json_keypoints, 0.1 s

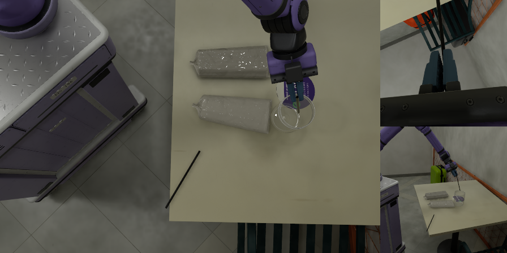R 541 -724 293, -25 -70 -67, 77 -56 30, 5. Camera 232 -694 1050, 11 10 -99, 72 -69 1
{"arm": {"points": [570.6, -640.1, 374.3, 531.5, -716.8, 289.8, 550.4, -730.6, 297.1]}}

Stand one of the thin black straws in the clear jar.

{"arm": {"points": [575.6, -644.1, 329.1, 539.4, -722.7, 245.5, 554.9, -733.8, 251.6]}}
